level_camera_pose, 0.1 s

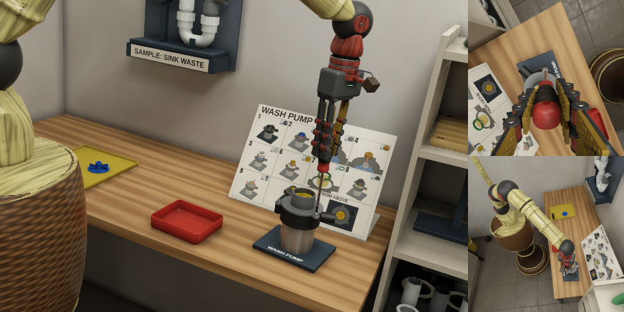R 252 367 1071, -1 100 0, -78 -1 -63, 30. Base. Camera 666, 4 36 93, 99 -11 0
R563592518499600500422499437030 B500500500

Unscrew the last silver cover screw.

R563592518499600500401499484021
